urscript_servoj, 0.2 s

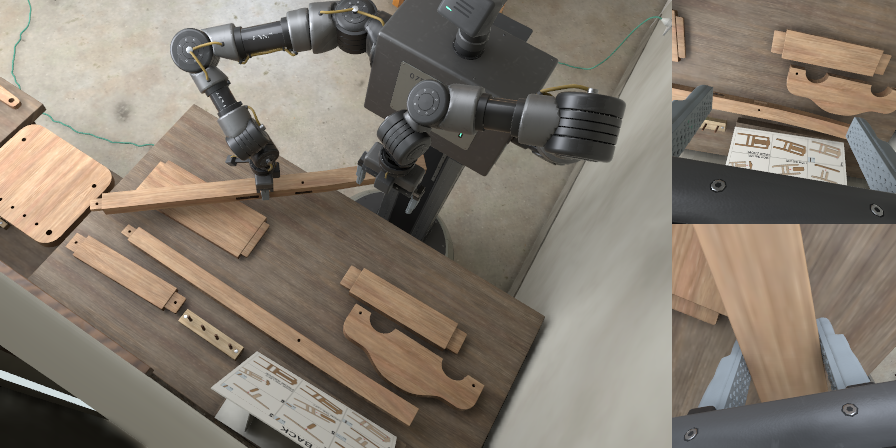R joints 77 54 -117 123 -61 -26 24, 350 -340 94, 0 1 -100, -76 -65 -1, 50. L joints 145 4 -110 111 -53 46 -157, 387 16 520, 0 0 -100, 0 100 0, 110. Torso joints 869. Base. Camera 938 159 1551, -38 -17 -91, -54 84 7
servoj([1.3503, 0.9346, -2.0364, 2.1421, -1.0652, -0.4479, 0.4118]) # right
rq_move(140) # right
servoj([2.5325, 0.0681, -1.9120, 1.9381, -0.9224, 0.7950, -2.7396]) # left
rq_move(0) # left
set_torso([0.869])
set_base([0.000, 0.000, 0.0000])

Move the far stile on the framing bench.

servoj([1.3119, 0.8308, -2.0377, 2.2046, -1.0991, -0.5159, 0.7342]) # right
rq_move(175) # right
servoj([2.5319, 0.0713, -1.9103, 1.9445, -0.9212, 0.7914, -2.7355]) # left
